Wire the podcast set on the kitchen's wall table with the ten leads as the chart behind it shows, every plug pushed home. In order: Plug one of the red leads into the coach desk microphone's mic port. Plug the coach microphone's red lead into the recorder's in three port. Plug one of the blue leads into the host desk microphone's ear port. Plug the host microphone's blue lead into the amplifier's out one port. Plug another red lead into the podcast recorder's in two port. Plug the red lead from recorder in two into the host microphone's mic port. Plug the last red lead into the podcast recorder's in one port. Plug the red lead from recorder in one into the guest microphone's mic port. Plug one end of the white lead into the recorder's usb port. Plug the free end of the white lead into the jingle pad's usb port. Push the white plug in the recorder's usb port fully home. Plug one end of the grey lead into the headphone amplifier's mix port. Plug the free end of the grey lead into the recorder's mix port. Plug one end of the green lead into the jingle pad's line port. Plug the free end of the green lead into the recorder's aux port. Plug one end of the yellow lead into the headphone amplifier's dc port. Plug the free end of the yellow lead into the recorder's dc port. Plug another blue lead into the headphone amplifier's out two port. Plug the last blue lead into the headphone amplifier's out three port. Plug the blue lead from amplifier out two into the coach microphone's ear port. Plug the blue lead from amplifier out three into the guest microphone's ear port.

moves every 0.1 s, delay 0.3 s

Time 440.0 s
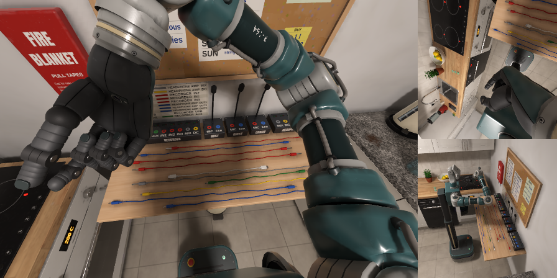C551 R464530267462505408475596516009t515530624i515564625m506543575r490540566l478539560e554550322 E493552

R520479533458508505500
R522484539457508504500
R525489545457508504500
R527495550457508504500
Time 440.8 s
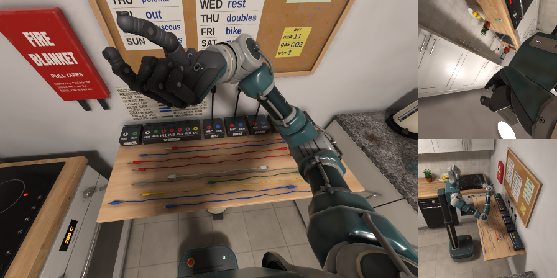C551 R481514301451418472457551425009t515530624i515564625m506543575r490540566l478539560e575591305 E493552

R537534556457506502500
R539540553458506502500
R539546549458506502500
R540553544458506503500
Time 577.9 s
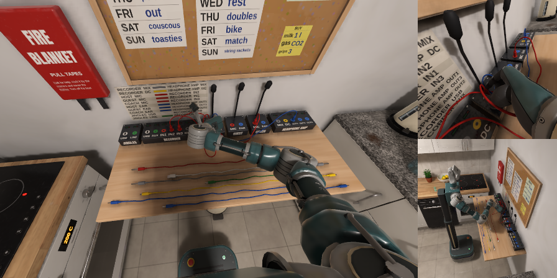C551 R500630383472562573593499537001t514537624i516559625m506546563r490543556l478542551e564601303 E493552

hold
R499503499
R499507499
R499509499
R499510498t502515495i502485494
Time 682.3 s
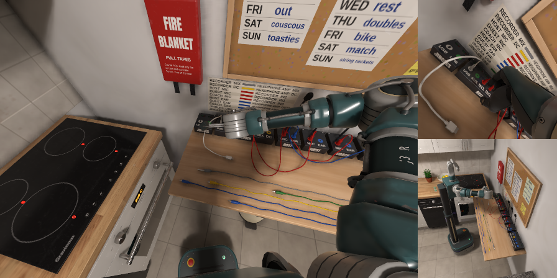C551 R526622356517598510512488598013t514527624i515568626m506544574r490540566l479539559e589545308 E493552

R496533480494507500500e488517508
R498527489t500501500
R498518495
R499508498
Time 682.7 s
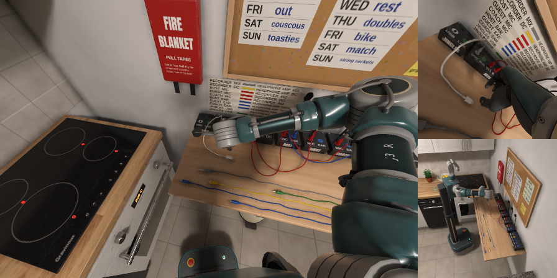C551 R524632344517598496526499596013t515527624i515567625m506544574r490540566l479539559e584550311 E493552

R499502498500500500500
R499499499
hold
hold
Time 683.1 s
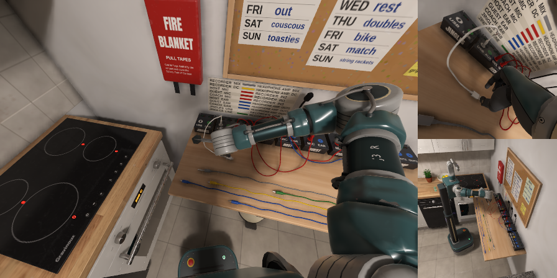C551 R524637342517598495527500596012t515528624i515567626m506544574r490540566l479539559e583553312 E493552

hold
R499506499500501500500
R498513498
R497519497500502500500
R497519498
R498516498
R498512499
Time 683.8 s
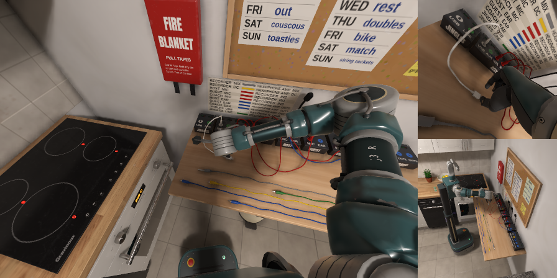C551 R524640342517598495528500596012t515528624i515567625m506544574r490540566l479539559e581556313 E493552

R498508498e498503501
R499505499e498500501
hold
hold
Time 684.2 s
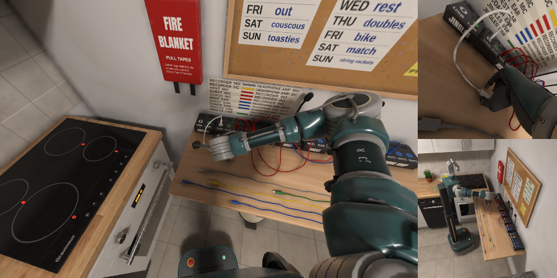C551 R523647342517598495530500596012t515528624i515567625m506544574r490540566l479539559e580559313 E493552

Rt500502500i500498500
Rt501507499i501493499m500500498r500500498l500500498
Rt501508498i501492498m500500497r500500497l501500497
Rm500500497
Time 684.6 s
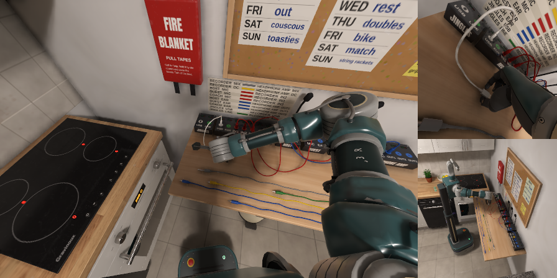C551 R523648342517598495530500596012t515528624i515566625m506544574r490540566l479539559e579559314 E493552

Rt500502499i500497499m500500497r500500497l501501497
Rt499496501i499503501m500500497
Rt500500501i500499500m500500499r500501499l500501500
Rt500505499i500495499m500500499r500501499l500501500
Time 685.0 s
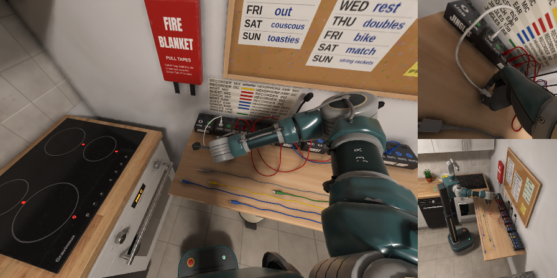C551 R523648342517598495530500596004t516533623i516561624m506544571r490540563l479539556e579559313 E493552

Ri501494499m500500497r500501498l500501498
Rt501506498r500500497
Rt501506499i501494499m500500497r500501497
Rm500500497r500501497l500501498
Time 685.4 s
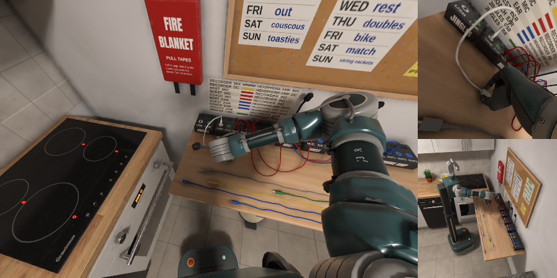C551 R523648342517598495529500596004t515533623i516560625m506544568r490541561l479541555e580559313 E493552

hold
R499500499t501508498i501494498m500501498l500501498
R499499499t500508498r499501499
R499496499
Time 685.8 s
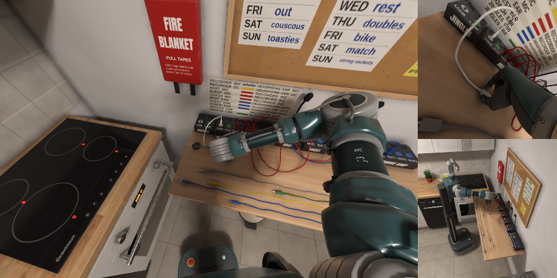C551 R523648342517598495530500596004t515533624i516560625m507544565r490542558l478541552e580559313 E493552

R500492500501500500500t500506499i500495499
R500485503502498500500t500503499i500497499m500500501l500499501
R501479508504495500500i500498499m500499502r500499502l501499502
R502473513505492499500t501502499m500499503r500499503l501499503
R504469518507491499500m500499503l501499502e513480494
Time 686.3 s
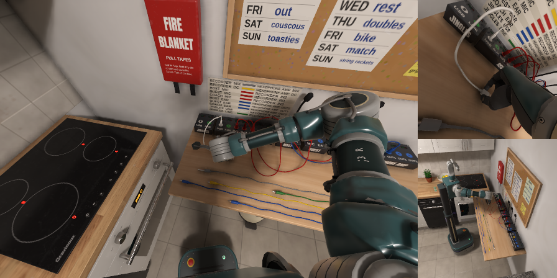C551 R523646342517598495529499596004t515533624i516560625m507545563r489543556l478542551e581558313 E493552

R504471524508489499500e514480492
R506479529508488499500e514487491
R507488534508488499500e512493492
R508494537509489499500t500504499i501496499r500500501l500500501e509497494
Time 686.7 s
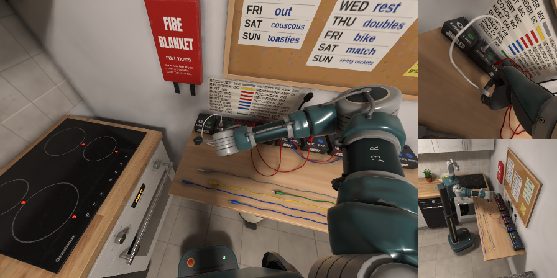C551 R525635349517598505519492598005t516533624i516561625m507544566r490542559l479541554e585550310 E493552

R508499537509490499500t500505499i501495499
R507504531507491499500i501494499m500501499r500500499l500500499
R505507523505493499500t500506499
R502507513504496500500t501507498i501493498m500501498r500501497l500501498
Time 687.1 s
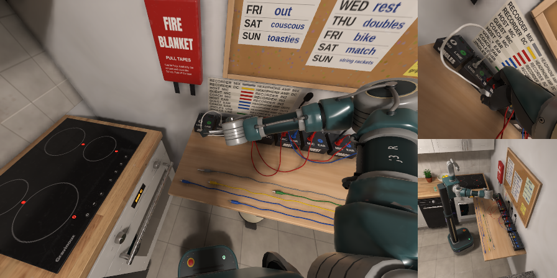C551 R528630364517597519502480598004t515533624i516561625m507543567r490542560l478540554e589549308 E493552

R500506505502498500500t501506498i501495498m500501498l500501498
Rt501503499i500497499m500500499l501500499
Ri500498499m500499501r500500501l501499501
Rm500499502r500499502l501499502
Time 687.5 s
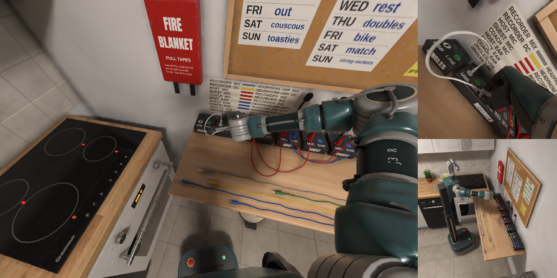C551 R529633373516595526494474596004t515533624i516560625m507545565r490542558l478541553e589551307 E493552

Rm500499502
hold
hold
R500504498
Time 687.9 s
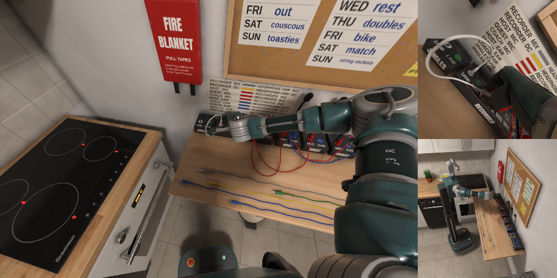C551 R530634373516595527493474596005t515533624i516561625m507544566r490542559l479540553e589551308 E493552

R501509497500501500500
R501511496
R500509497501501500500
R500506498t500503500m500500501r500500501l500500501e497502502
R499507498500500499500t500502500
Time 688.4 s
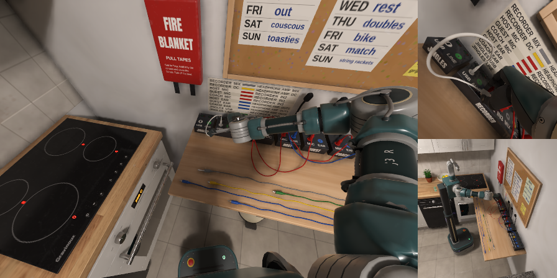C551 R530635373516595526494474596004t516533624i516561625m507543567r490541559l479540554e589552308 E493552

R498505499500501495500t500501500i500497500m500500502
R498505499500503490500r500500501l501500501e487509508
R497504499501504485500e481512511
R497505499501505482500e474512514
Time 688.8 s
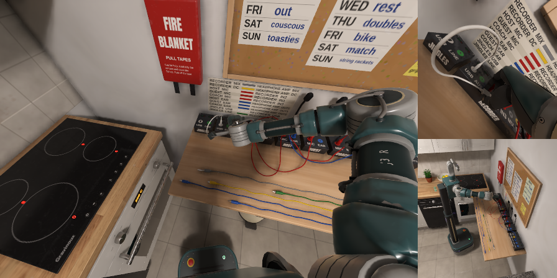C551 R530638373517595527494474596004t515533624i516562625m507543568r490541560l478540555e587554309 E493552

R496505499500506481500
R497506499500506480500r500499501l500500501
R497506498500506480500
R498506498500506480500i500498499m500500501
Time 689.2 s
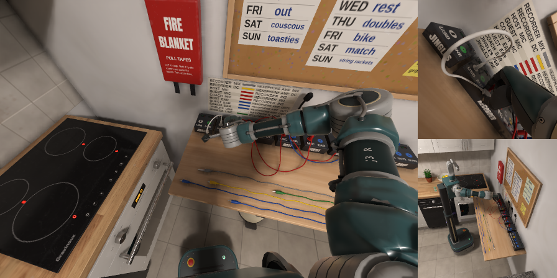C551 R530638373534590528494473596005t515533624i515561625m507543569r490542561l479540555e581557313 E493552

R498507498500506480500i500497499e463509511
R498507498500506480500
R499506498500505482500t501502500
R499505498500504485500
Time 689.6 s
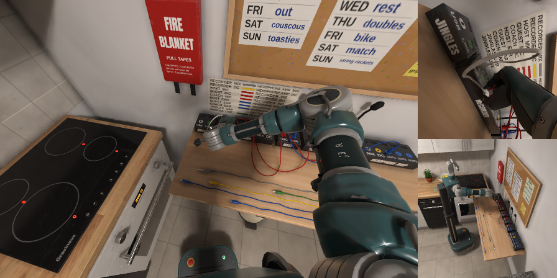C551 R530639373562575524495473596005t515533624i515562625m507543569r490541562l478540556e564560320 E493552

R501504498500503491500
R501503498
hold
hold
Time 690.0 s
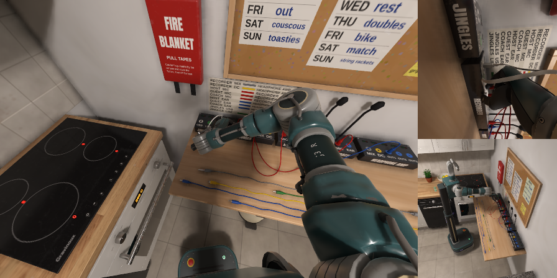C551 R529639373579558521494473596005t515533624i515562625m507543570r490541562l478540556e554564322 E493552

R501501498t501505499i501491498
R500498498t502510497i502487496m500500498r500501498l500500499
R500492497500500500500t502512496i503484495m500500497r500500497l500501498
R498486496
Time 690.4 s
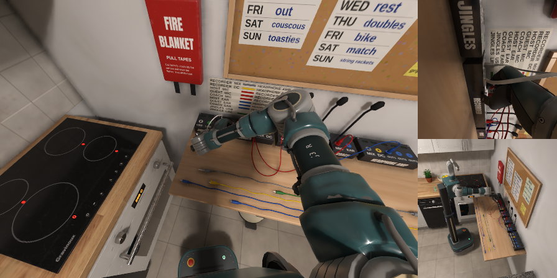C551 R529639373579557521495473596005t515533624i515562625m507543570r490541562l478540556e553564322 E493552

R496481493501500503500t500508497i501491497m500500497r500501497l501501498
R494480491501501506500t499505499i500495499r500501498l500501498e508486500
R492480491501502511500m500501498l500500498e512485499
R490482493500502515500t500506499e514488498
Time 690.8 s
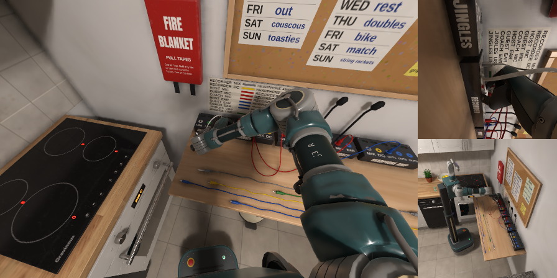C551 R529635372579557521494473596003t516534624i516560625m507543567r490541559l478541554e555561321 E493552

R490484494500502518500i501494498l501499500
R490486494500503519500
R489486494501503520500
R489487495501503520500
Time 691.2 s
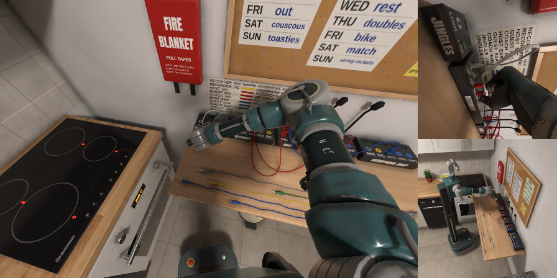C551 R525629369569570520501472596004t515533624i515560626m507544565r490542558l478541552e561556320 E493552

R489488496501502520500e518496494
R488491498501502520500
R487494500500503520500
R486497502500503520500
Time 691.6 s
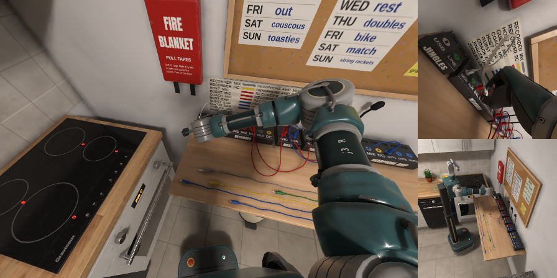C551 R520624367547586518513473595005t516533625i516560625m507544565r490542558l479541553e569554318 E493552

R487498504501502520500
R488500505501502520500
R492501508501502520500e516506492
R494502511501503520500
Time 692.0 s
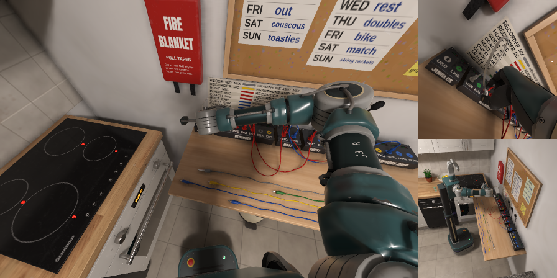C551 R514622368522596518524477594005t516533625i516560625m507544565r490542558l479541553e575556316 E493552

R497503514501503520500t500507498m499500501
R498504515501502520500
R499504515501502520500
R498504515501502521500t500508498i501492498m500500499r500501500
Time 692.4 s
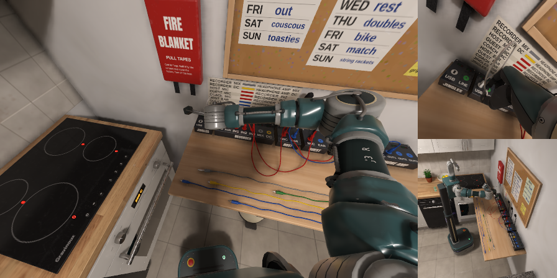C551 R510623372495598518533484593005t516533625i516560625m507544565r490542558l479541553e581559312 E493552

R498505515501502521500t500510497i501491497r500501499l500501499e513510490
R498506514501502520500t501511497i502489497m500500498
R498505514501503519500t501512496i502488496r499501498
R499505513501503518500t501514496i502487496l500500499
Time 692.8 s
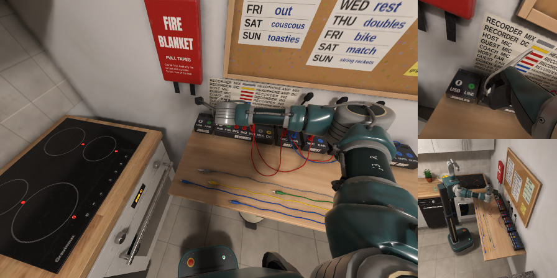C551 R508625379467592520539494592004t515533624i516560625m506544565r490542558l479541553e587564308 E493552

R499503510501502514500t501512496i502489496m500501499
R499502505500501509500t501513496i502487496
R498500502500500504500t500509497i501491497
Rt500506498i500494498
